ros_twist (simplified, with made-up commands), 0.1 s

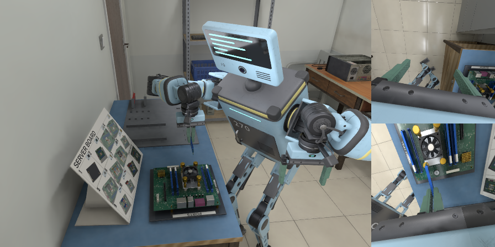R 428 -73 177, -3 1 -100, 83 -56 -3, 5. L 380 379 225, -1 1 -100, 71 -71 -1, 110. Base. Camera 1036 612 751, -57 -67 -48, -76 65 -1

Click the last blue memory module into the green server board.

right_twist: {linear: {x: 0.050, y: 0.224, z: -0.069}, angular: {x: 0.00, y: 0.00, z: 0.00}}
right_gripper: {position: 0.000}
left_twist: {linear: {x: 0.000, y: 0.000, z: 0.000}, angular: {x: 0.00, y: 0.00, z: 0.00}}
left_gripper: {position: 0.110}
cmd_vel: {linear: {x: 0.000, y: 0.000}, angular: {z: 0.00}}
